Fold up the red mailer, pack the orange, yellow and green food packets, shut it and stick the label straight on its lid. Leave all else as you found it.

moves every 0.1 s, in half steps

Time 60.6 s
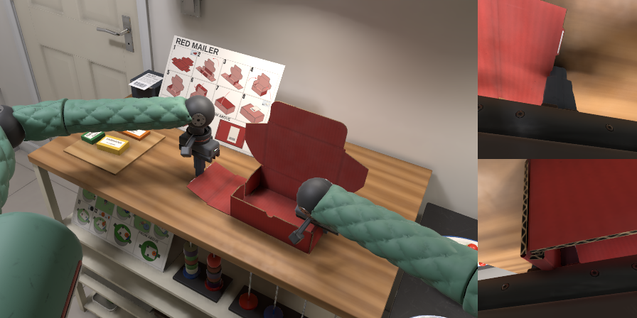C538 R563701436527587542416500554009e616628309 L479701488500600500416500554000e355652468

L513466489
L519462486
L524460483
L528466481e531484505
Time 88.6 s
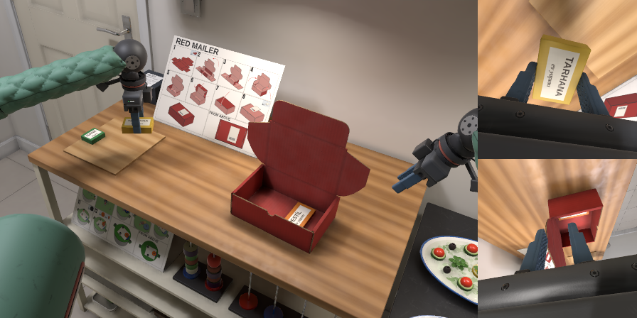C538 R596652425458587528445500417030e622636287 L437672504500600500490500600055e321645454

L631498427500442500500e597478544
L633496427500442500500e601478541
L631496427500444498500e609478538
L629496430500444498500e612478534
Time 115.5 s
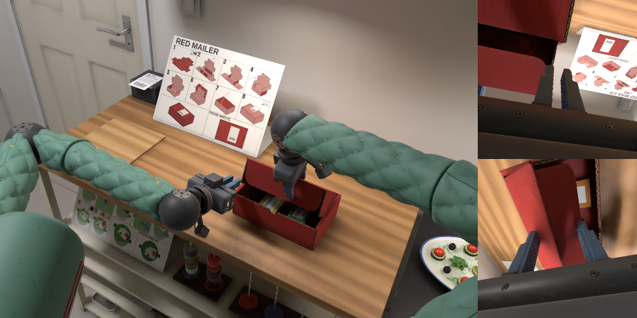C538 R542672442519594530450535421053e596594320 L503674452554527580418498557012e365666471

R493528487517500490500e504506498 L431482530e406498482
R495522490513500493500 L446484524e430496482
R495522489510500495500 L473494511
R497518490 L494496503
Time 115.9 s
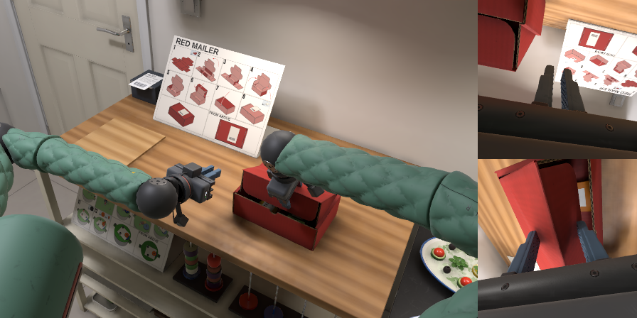C538 R541677440525589539452546425053e597594319 L492672457554527579418498557012e350665467

R499510492502502500500
hold
R502500496500500500500
hold
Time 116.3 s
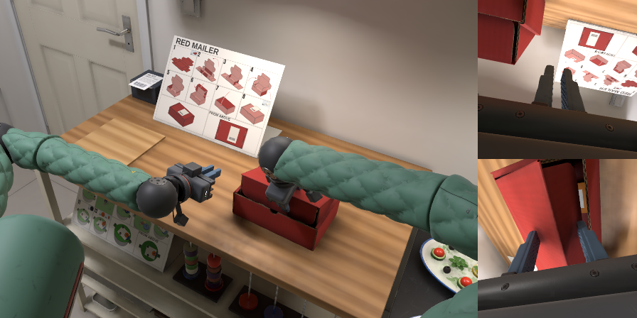C538 R540679439525588540453547426053e597594319 L492672457554527579418498557012e349664467

L500498498
hold
hold
L502496496
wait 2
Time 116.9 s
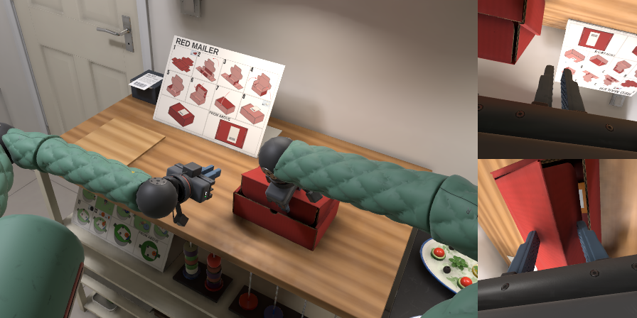C538 R540679439525588540453547426053e597594319 L492672457554527579418498557012e350664467

R502498498498500502500 L498498502500500500510
R500500496489500507500 L481500528505502508500
R497504492479500512512 L460502561510506519500e427492478
R493510487474500517500e502514520 L441504589517508526500e395486463
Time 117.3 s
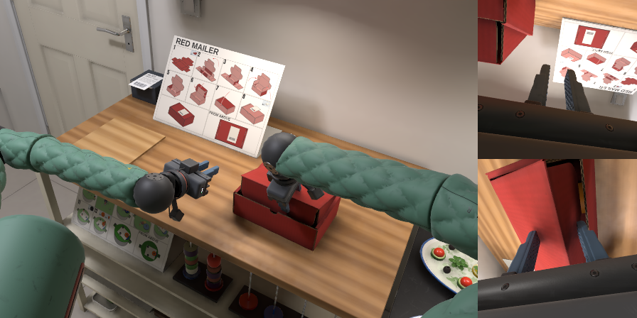C538 R540679439521592534451540423053e597595320 L488672463554528580419491558022e342664465

R490514483472502519516e503524526 L431504602519510530500e391486456
R490518481470502519500e505534532 L429506606520510532500e396490453
R492518485468500522500e506538538 L427506609520510534500e406492452
R497518490468500522500 L429504608520510532500e421494454
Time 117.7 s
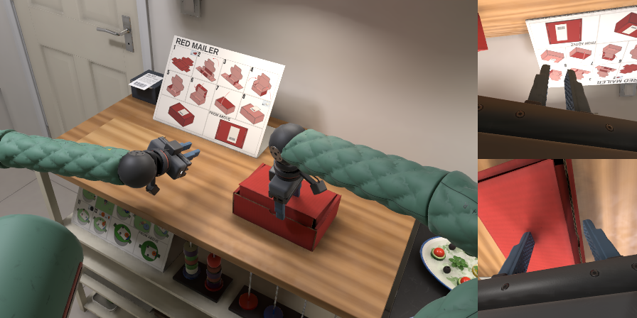C538 R538682436509599514446517417069e598599323 L474674485553529580428466560022e320661455

R499516492474500517500 L427504609520510532500e427496456
R499516494481500512500 L427504609520510534500e444500462
R500514496 L429504606520510532500e454498467
R502508498496500502500 L430504610520510532500
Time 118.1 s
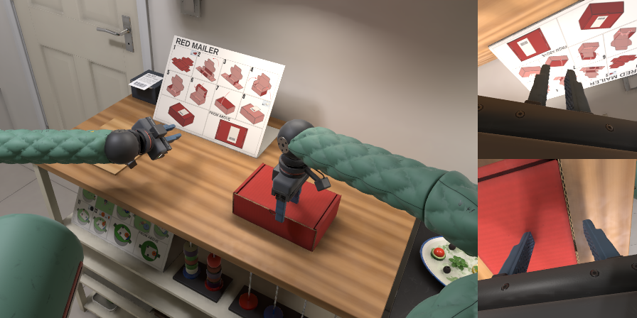C538 R538686435500600501446501416069e599603327 L459676509552530580443442559022e306660446

R502498498 L429504608520510532500
R508466501 L429504608520510534500
R523432506498500502460 L429506606520510534500
R554412514500500502460e497488490 L427502609522510532500e489492491
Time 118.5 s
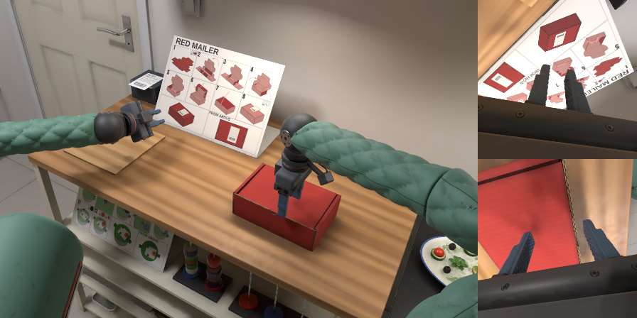C538 R540680436500600500446500416069e599602326 L444678532551532580464423553022e299660440

R583420525500500500460e499492492 L429502606522510532500
R598438530500500500460e502502500 L429502606522508532500
R594458530500500500460e503512510 L429506608520508532500
R577474524e501512512 L427504609520510532500
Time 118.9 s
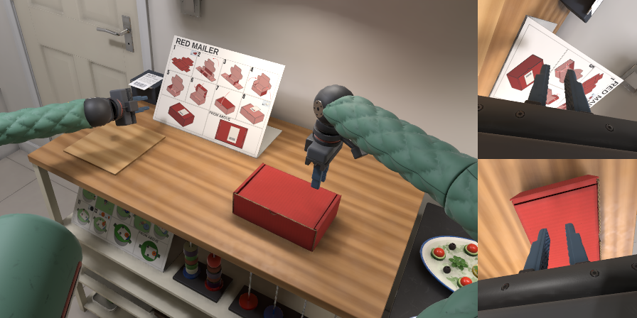C538 R558667442499600500446499416013e600601323 L429679555549531581486411542022e297657439

R550480515 L429506602520510532500
R525486505 L432508592519508530500
R508492499 L436512579517506526500
L452510556512506521500
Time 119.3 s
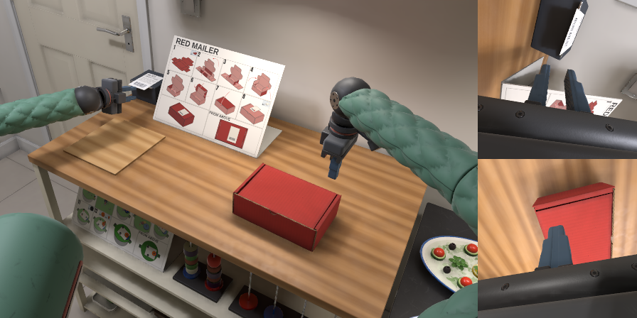C538 R564664445500600500446500416000e600602323 L415682575548531582508405531022e298656440

L464508538510504515500
L484502516
L494500503
hold
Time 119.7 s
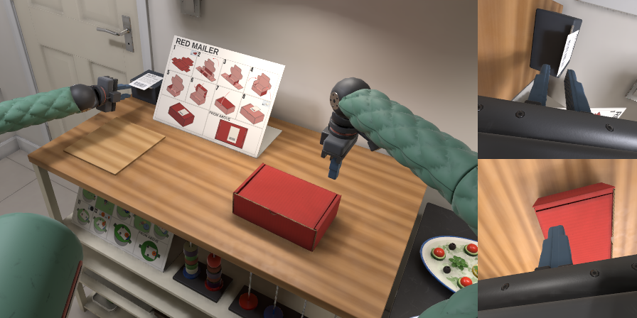C538 R565664445500600500446500416000e600602322 L410684580548531582515405527022e299656440

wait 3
R502498498
R504498496 L502494496
hold
hold
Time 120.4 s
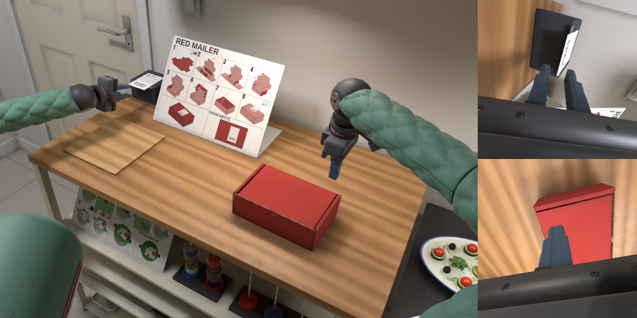C538 R565665445500600500446500416000e600602322 L410684580547531583515405527022e299656440

hold
hold
L510500521
L519502544500502502500
L528502551
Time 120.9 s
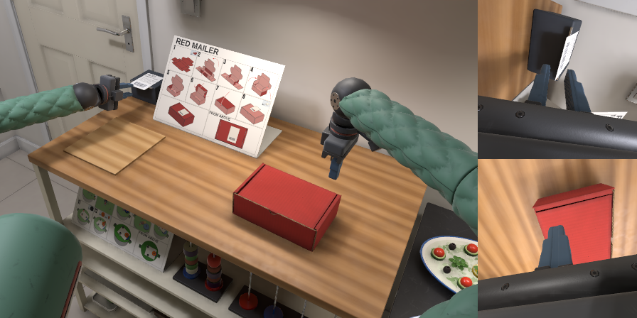C538 R565664445500600500446500416000e600602322 L412684585548531582515405527022e303655443

L525494544e556480538
L519488530
L514480521
L507484509
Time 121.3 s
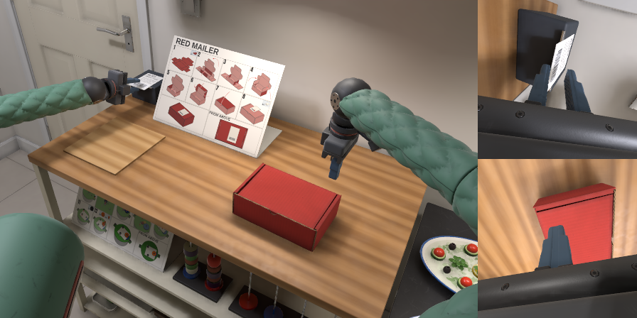C538 R565665445500600500446500416000e600602322 L415683593548531582516405527022e310651448

hold
hold
L502498496500500500478
R500498498
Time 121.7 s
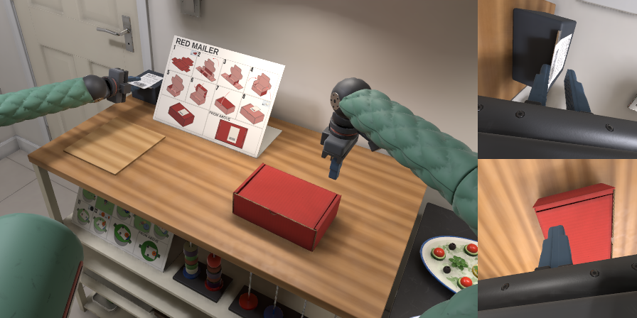C538 R565665445500600500446500416000e600602322 L416683593548531582516405527022e311651449

hold
hold
hold
hold
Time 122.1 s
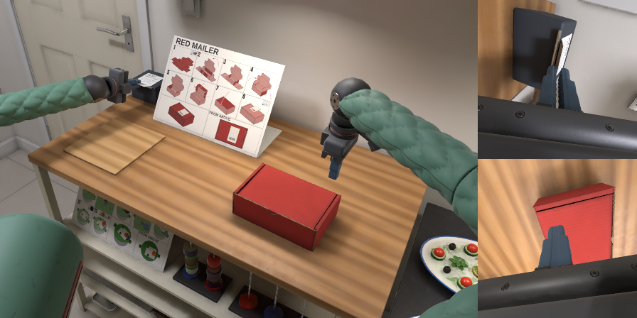C538 R565665445500600500446500416000e600602322 L416683593548531582516405527000e311651449

hold
hold
L502488500
L502478502
